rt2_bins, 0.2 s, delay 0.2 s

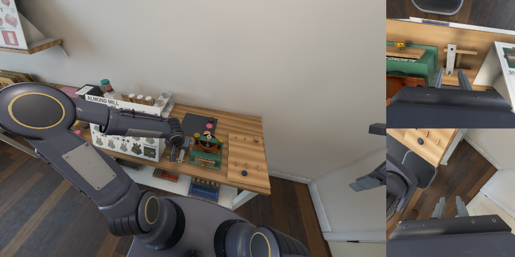R 273 -408 281, 0 0 -100, 64 -77 0, 26. L 371 165 80, 23 1 -97, -3 100 0, 36. Base. Camera 47 19 657, 63 16 -76, 24 -97 0

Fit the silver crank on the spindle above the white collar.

0 128 128 128 128 128 128 194 128 128 128 128 128 128 172 128 128 128
